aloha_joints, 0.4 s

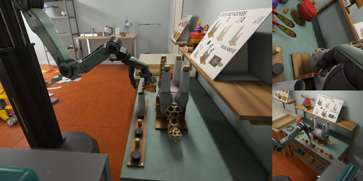R joints 11 20 101 18 -84 -55, 686 -61 201, 22 -26 -94, 76 65 0, 64, tips 19 15 149, 31 97 150, 8 98 150, -14 48 79. Torso joints 658. Base. Camera 759 -864 544, -12 89 -43, 99 11 -3
[0.200, 0.341, 1.767, 0.317, -1.459, -0.958, 0.55, 0.019, 0.015, 0.149, 0.031, 0.097, 0.150, 0.008, 0.098, 0.150, -0.014, 0.048, 0.079, 0.658, 0.000, 0.000, 0.000]

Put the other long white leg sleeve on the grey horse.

[0.202, 0.316, 1.734, 0.320, -1.400, -0.980, 0.55, 0.019, 0.015, 0.149, 0.031, 0.097, 0.150, 0.008, 0.097, 0.150, -0.014, 0.048, 0.079, 0.658, 0.000, 0.000, 0.000]
